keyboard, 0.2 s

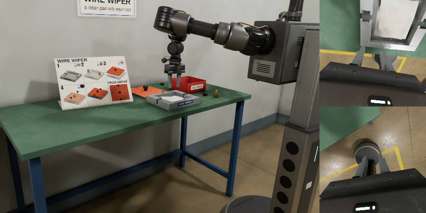R 662 343 1684, 0 100 0, 90 0 43, 30. L 89 344 1452, 0 100 0, 85 0 53, 44. Base. Camera 481, 1 31 95, 100 -2 0

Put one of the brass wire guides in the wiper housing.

L> d18 f1 w14 q3 B 0 0 0.1
